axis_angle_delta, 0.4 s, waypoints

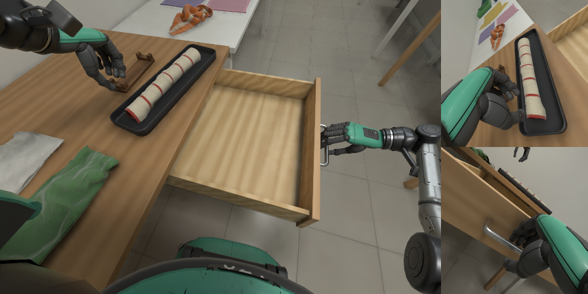R 505 -245 764, 5 55 -83, 8 83 55, 32, tips 15 24 124, 21 70 126, 4 70 125, -12 71 122, -27 73 109. L 436 332 1010, 8 -1 -100, -100 0 -8, 26, tips 15 -26 124, 21 -68 125, 4 -67 125, -13 -68 122, -28 -70 109. Base. Head 11 49. Camera 138 16 1261, 53 13 -84, 20 -98 -3

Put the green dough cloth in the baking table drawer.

right position: -0.7 -2.0 6.2; rotation: -0.99 0.14 0.00 3.0; gripper: 3.2; thumb: 0.0 0.1 0.0; index: 0.0 0.0 0.0; middle: 0.0 0.1 0.0; ring: 0.0 0.1 -0.1; little: 0.0 0.0 0.0
left position: 0.0 0.0 0.0; gripper: 2.6; thumb: 0.0 0.1 0.0; index: 0.0 -0.1 0.0; middle: 0.0 0.0 0.0; ring: 0.0 0.0 0.1; little: 0.0 0.0 0.0
base: 0.0 0.0 0.0
